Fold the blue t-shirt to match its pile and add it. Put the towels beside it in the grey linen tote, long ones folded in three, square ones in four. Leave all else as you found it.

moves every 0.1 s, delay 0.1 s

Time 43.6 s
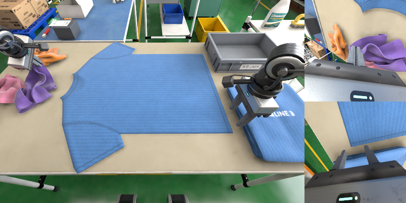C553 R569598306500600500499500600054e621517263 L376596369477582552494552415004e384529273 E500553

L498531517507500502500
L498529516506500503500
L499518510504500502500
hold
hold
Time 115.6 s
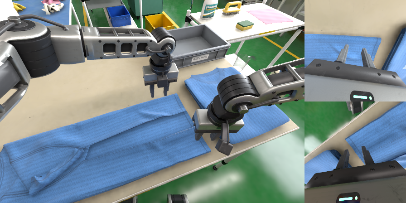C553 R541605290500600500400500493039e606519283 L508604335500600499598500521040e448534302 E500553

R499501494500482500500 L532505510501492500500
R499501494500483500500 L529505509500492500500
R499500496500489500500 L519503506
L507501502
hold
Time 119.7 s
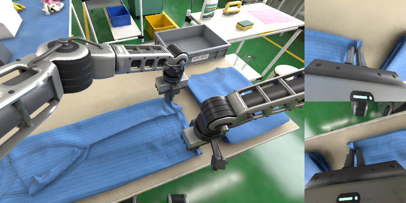C553 R534617287500600501405500467008e599530289 L516617337500600501595499533009e457542300 E500553

hold
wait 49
R500492500 L499492500
R501481500 L500481500
R501474500 L501474501
R502473500 L502473501
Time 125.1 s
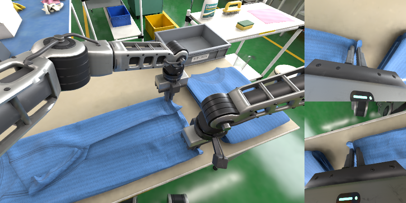C553 R534612286500600500406500467008e600526288 L516612337500600500595499532009e456538301 E500553

R502473501 L502474501
R502476501 L501476500
R501485500 L501484500
hold
hold
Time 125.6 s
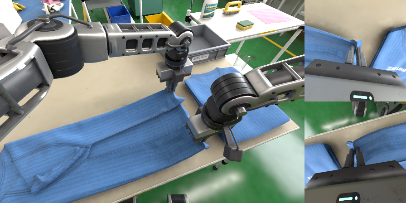C553 R535600287500600500406500467008e603520286 L517600337500600500595500533009e455533302 E500553

hold
hold
L500500500
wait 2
R507490503 L507490503
R515480505 L515481505
R518476506 L519476505
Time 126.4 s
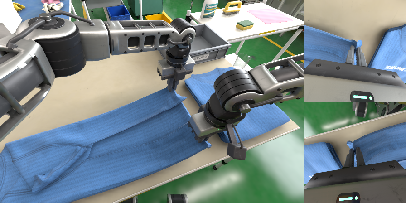C553 R538596288500600500405500467008e606518282 L520597338500600500595500533009e458531301 E500553

R517477505 L518476505
R513476504e513486483 L512475505
R509474503 L508474502
R506473502 L506473501
R505473501 L506473502
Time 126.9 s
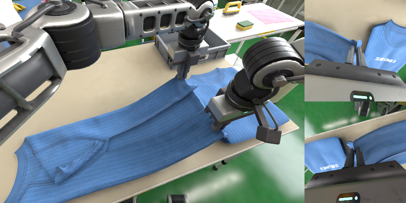C553 R544583290500600500406500467008e613512274 L526583340500600500595500533009e466525300 E500553

R505473501 L506473502
R505473502 L505472501
R504471501 L503471501
R501469500 L501469500
R499468500e500484494 L500468499
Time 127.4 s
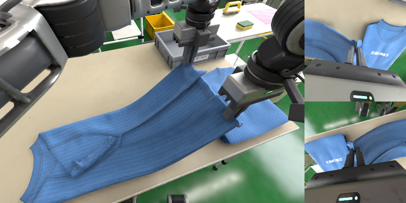C553 R546568290500600500405500467008e615507269 L528568341500600500595500533009e470517298 E500553

R499469500 L499468500
R499469499 L499469500
R500471499 L499471499
R500481500 L500481499
hold
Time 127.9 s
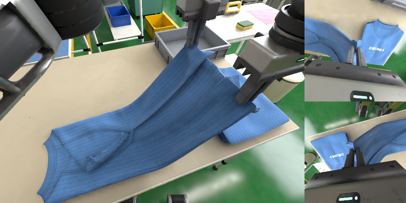C553 R546553290500600501406500467008e615501267 L528553340500600500595499533009e472509296 E500553

hold
hold
hold
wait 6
R500498500 L500497500
R500494500e500492499 L500493500e502494499
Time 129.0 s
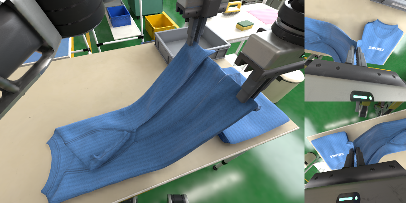C553 R546553290500600500406500467008e614501267 L528553340500600500595500533009e472509296 E500553

R500491500e500489499 L500492500e501491499
Re500493501 L499495500e500494501
R500498500
R500499500 L500499500
R500498500 L500498500
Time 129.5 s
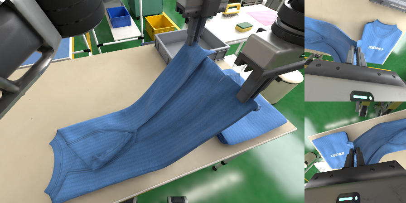C553 R546553290500600500406500467008e614500267 L527553340500600500595500533009e472509296 E500553

R500497500e500497500 L501496500e503496499
R500496500e500495500 L500496500e501495500
R500496500e500495500 L500496500e500495501
R500496500e500496500 L500496500e500496501
R500496500e500495501 L500496500e501496500
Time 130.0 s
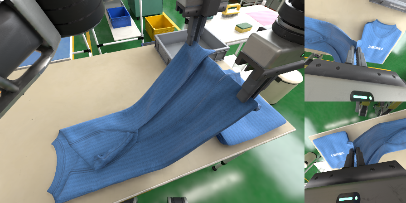C553 R546553290500600500406500467008e614500267 L528553341500600500595500533009e472509296 E500553

R500495499e500495500 L500496500e500495500
R500495499e500495500 L500495500e501495500
R500495500e500496500 L500495500e500495500
R501496500e500496500 L500496500e500496500
R500497500e500496500 L500496500e501496500
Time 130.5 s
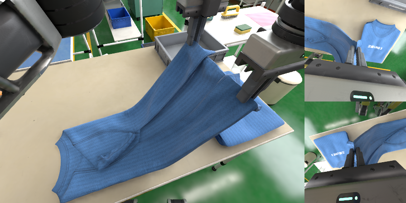C553 R546553290500600500406500467008e614500267 L528553340500600500595500533009e472509296 E500553

R500497500e500497500 L500497500e500497500
R500497500e500498500 L500498500
Re500498500 L500499500
hold
hold
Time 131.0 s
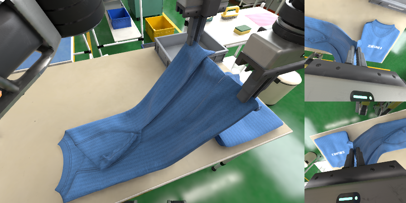C553 R546553290500600500405500467008e614500267 L528553340500600500595500533009e472509296 E500553

hold
hold
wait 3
R501487501500500498500 L501487500500500498500
R503475501501500496500 L503474501501500496500
R503469501502500495500 L503468501502500495500
